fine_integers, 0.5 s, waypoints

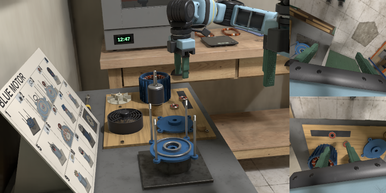R 407 -416 121, 0 0 -100, -4 100 0, 46. L 430 144 251, 0 0 -100, 0 100 0, 110. Base. Camera 837 624 479, -25 -90 -36, -95 29 -6
40672,-41599,12110,-629,31373,34,4594,43028,14372,25095,-1,31415,-9,11000,0,0,0

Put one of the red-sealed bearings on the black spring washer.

39501,-43876,5285,-907,31394,-47,4594,43017,14408,25107,-2,31417,-2,11000,-4,-1,1
